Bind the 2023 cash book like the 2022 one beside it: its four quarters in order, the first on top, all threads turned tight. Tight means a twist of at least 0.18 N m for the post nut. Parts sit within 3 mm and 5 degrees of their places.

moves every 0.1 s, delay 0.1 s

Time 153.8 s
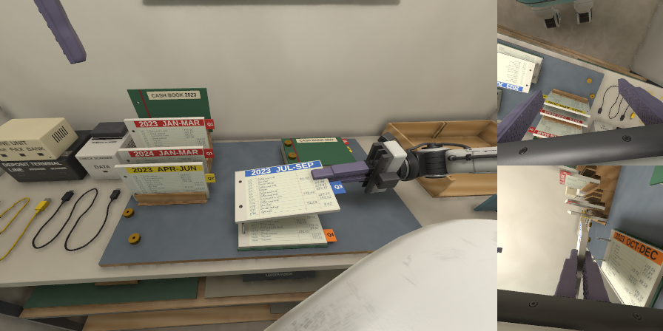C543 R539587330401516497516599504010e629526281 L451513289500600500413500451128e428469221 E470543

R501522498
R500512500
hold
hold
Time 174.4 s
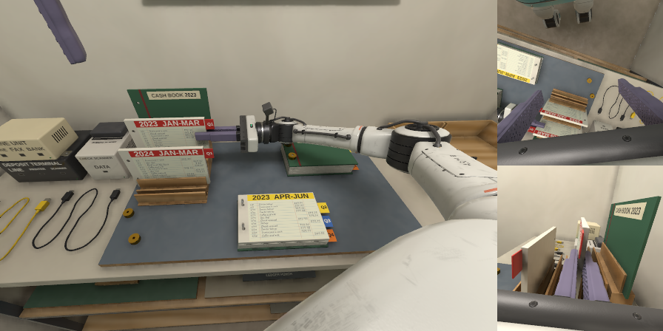C543 R463583372400500496496500600010e583561327 L451513289500600500413500451128e428469221 E470543

R516484500
R527475502
R535475502
R543481502
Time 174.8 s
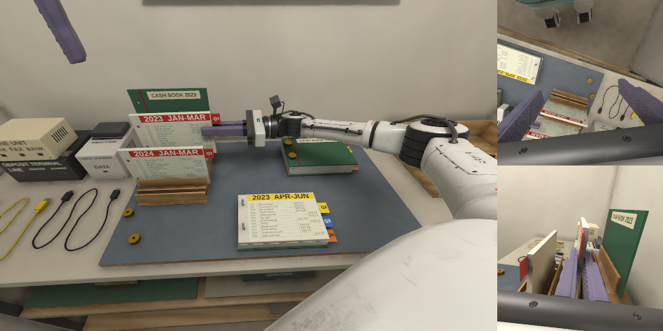C543 R470578373400501496496500600010e590557325 L451513289500600500413500451128e428469221 E470543

R548491502
R552496502
R552498502e523490485
R552498503
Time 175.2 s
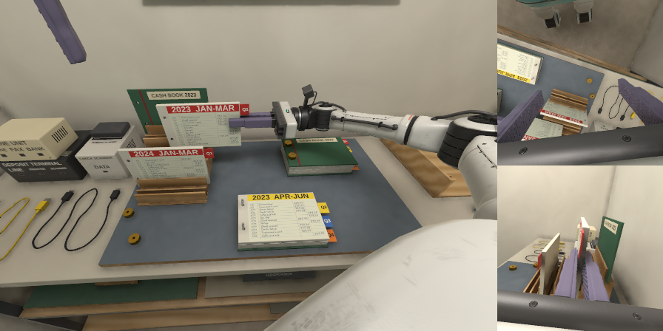C543 R491573373400501496496500600010e602552318 L451513289500600500413500451128e428469221 E470543

R552499503
R550500501498500501500
R546500497495500500500
R534501491489501500500
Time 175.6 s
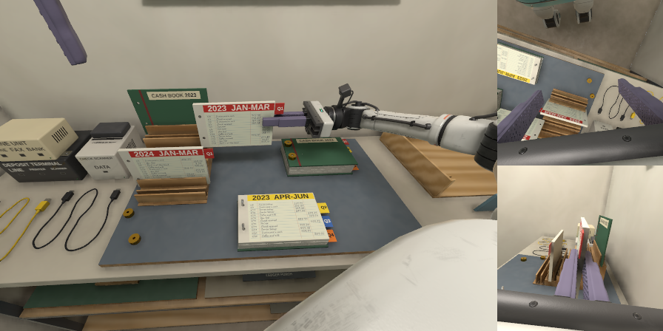C543 R514573374400501495495501600010e611548312 L451514289500600500413500451128e428469221 E470543

R522503484484502499500
R514504479480502498500
R511505476477501498500
R509505474475501498500
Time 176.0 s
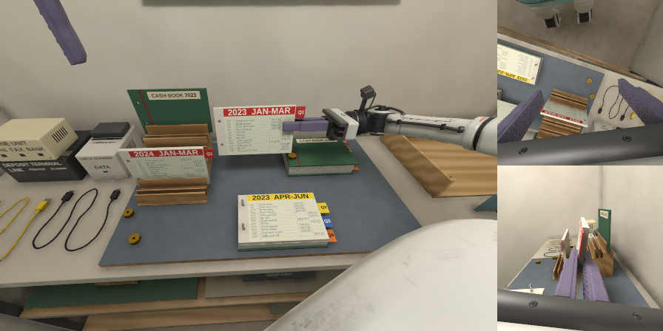C543 R526574368400503498499524597010e618544304 L451514289500600500413500451128e428469221 E470543

R509505474475501498500
R509505473476501498500
R509505474476502498500
R509505474475502498500e511489480
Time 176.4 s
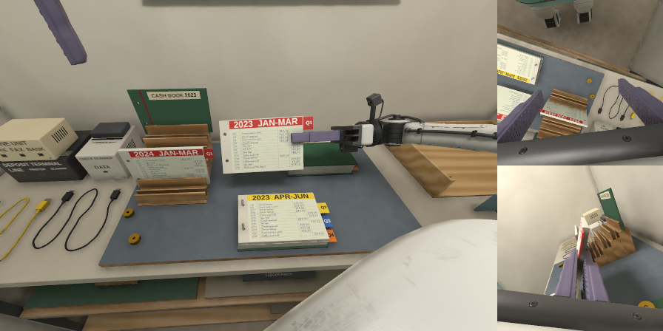C543 R530577356400506498502559581010e624538296 L451514289500600500413500451128e428469221 E470543

R509505474476501498500
R509505474476501498500
R509506473475501497500
R509505473475502497500
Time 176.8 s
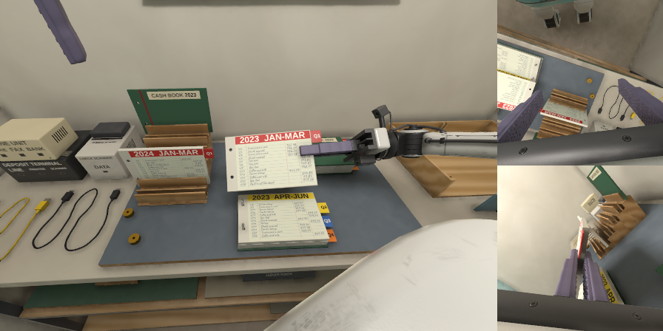C543 R534579345401510499508584553010e628533287 L451513289500600500413500451128e428469221 E470543

R509505474476502498500
R509507475477501498500
R508510477479501498500
R506519483484501499500
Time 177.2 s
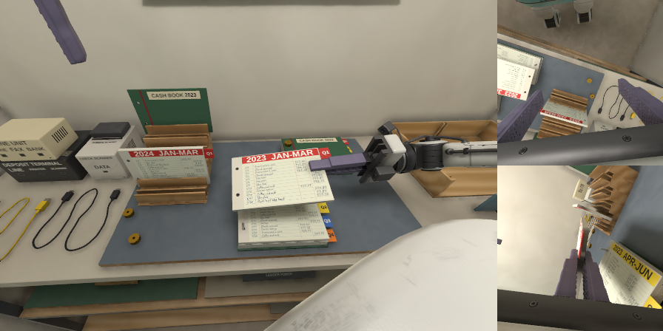C543 R538582333401514497513597518010e629527281 L451513289500600500413500451128e428469221 E470543

R504527489490500500500
R502527494495500500500
R500521498498500500500
R500511500
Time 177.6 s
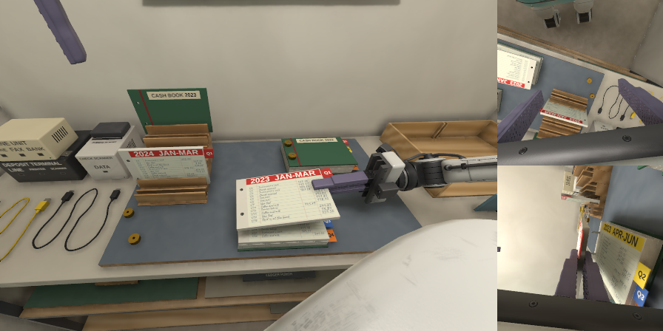C543 R540592327401515496515599501010e629528283 L451513289500600500413500451128e428469221 E470543

R499503499
R500500499
hold
R500500500
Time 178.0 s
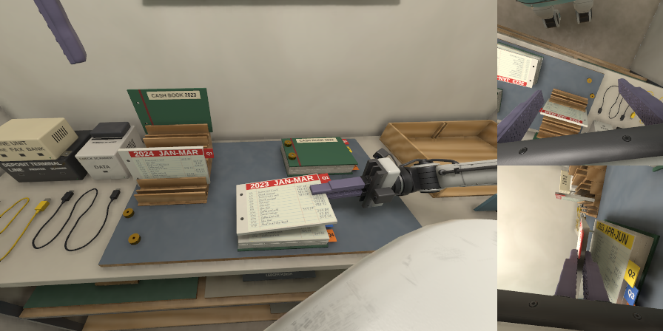C543 R540595327401515496515599501010e628529285 L451513289500600500413500451128e428469221 E470543

R500503499
R500507498
R500509498
R500509499
